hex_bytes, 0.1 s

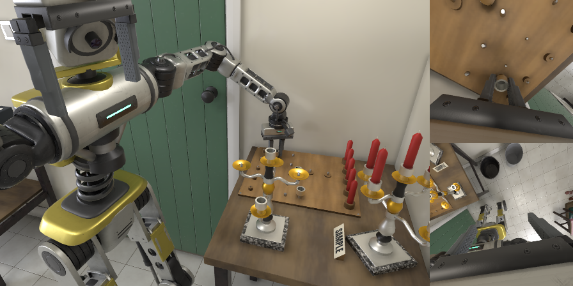R -143 116 349, 0 100 0, -46 0 -89, 110. L 213 625 1003, 0 100 0, -100 0 -7, 26. Base. Camera 648, -2 50 87, 100 3 0

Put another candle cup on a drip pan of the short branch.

80080080080080080000081B8057727FE80078ED16800800800
